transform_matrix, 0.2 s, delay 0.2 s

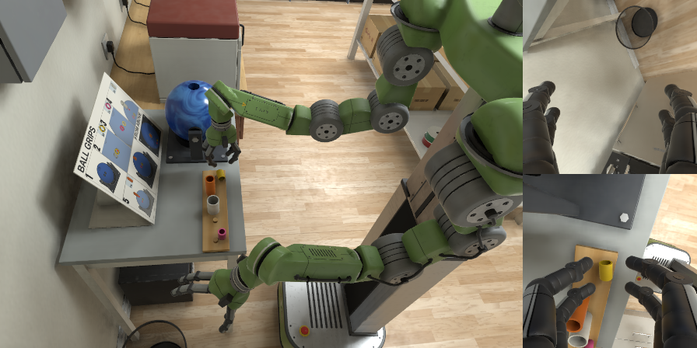R 524 -225 85, 0 0 -100, -95 -31 0, 38, tips 18 -27 147, 18 27 146, -18 27 147, -18 -27 147. L 539 259 90, 57 8 -82, -77 41 -49, 126, tips 18 74 147, 18 -74 147, -18 -74 147, -18 74 147. Camera 475 542 933, -8 -64 -77, -100 2 9
right matrix: 0.310 -0.951 0.004 0.524 -0.951 -0.310 -0.001 -0.225 0.002 -0.004 -1.000 0.085; gripper: 0.038; thumb: 0.018 -0.027 0.147; index: 0.018 0.027 0.146; middle: -0.018 0.027 0.147; ring: -0.018 -0.027 0.147
left matrix: -0.296 -0.768 0.567 0.539 -0.911 0.407 0.075 0.259 -0.289 -0.494 -0.820 0.090; gripper: 0.126; thumb: 0.018 0.074 0.147; index: 0.018 -0.074 0.147; middle: -0.018 -0.074 0.147; ring: -0.018 0.074 0.147

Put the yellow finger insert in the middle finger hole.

right matrix: 0.301 -0.953 -0.006 0.530 -0.954 -0.301 -0.005 -0.228 0.003 0.007 -1.000 0.061; gripper: 0.039; thumb: 0.018 -0.028 0.147; index: 0.018 0.026 0.146
left matrix: -0.296 -0.769 0.567 0.540 -0.911 0.406 0.075 0.259 -0.288 -0.495 -0.820 0.090
